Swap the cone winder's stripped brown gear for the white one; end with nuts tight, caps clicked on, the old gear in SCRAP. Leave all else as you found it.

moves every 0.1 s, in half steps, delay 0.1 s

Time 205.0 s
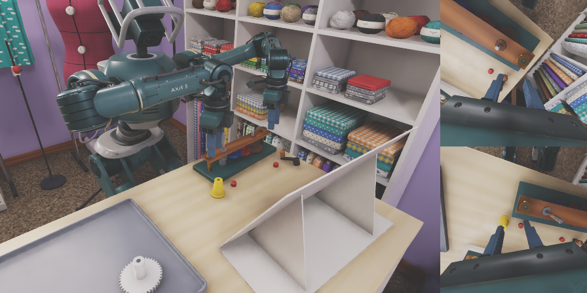C530 R498598417501600500543500590042e433554381 L546601466506600496545501589043e544549544

R487474541502596501500 L479496519505494507500
R490480531502576501500
R496488517500544500500
R498496506500516500500
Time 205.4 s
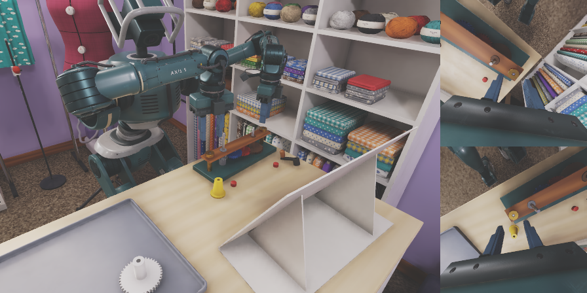C530 R495592426501600500590499543042e433546385 L541599471501600500540500592043e544549547

R500500500
hold
R500502500
R500512500
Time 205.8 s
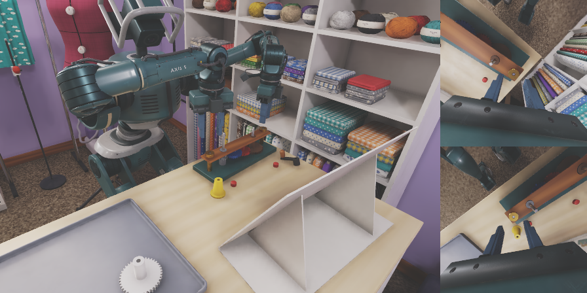C530 R495592426501600500593499537042e433545385 L541599471500600500540500591043e544549547

R498528499
R500546497 L498512499500500503500
R498558499 L498526499
R500560500 L500542500
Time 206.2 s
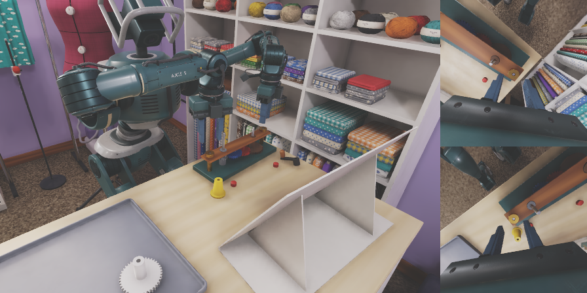C530 R495597426501600500593499537042e433548384 L540600471500600500540500591043e544549547

R500554500e501518493 L499548502
R500536500 L500538500
R500520500500500500460 L500520500500498500460
R500508500500500500460 L500506500500498500460
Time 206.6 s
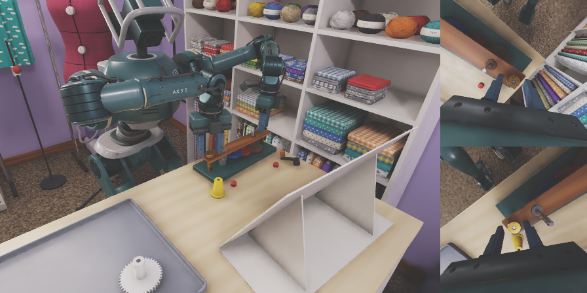C530 R495608426501600500593499537042e434552382 L540609471499600500541500591043e545553547

R500502500500500500461 L500502500500500500460
L500500500500500500466
L500500500
hold
